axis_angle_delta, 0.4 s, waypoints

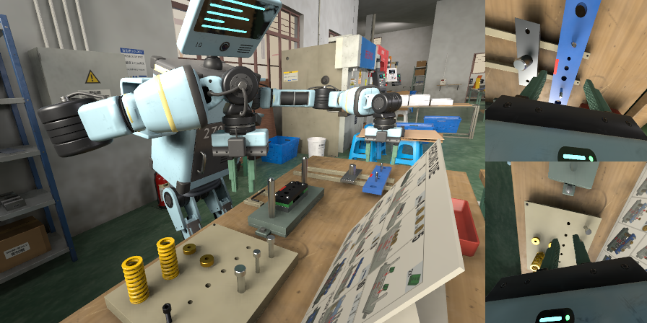R 451 -286 176, 0 0 -100, 87 50 0, 26. L 586 333 97, 0 0 -100, 100 9 0, 72. Base. Camera 784 -653 377, -64 71 -28, 75 66 -6

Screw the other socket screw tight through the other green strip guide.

right position: 2.0 -16.2 -1.7; rotation: 0.00 -0.02 1.00 10.4
left position: 0.0 0.0 0.0
base: 0.0 0.0 0.0
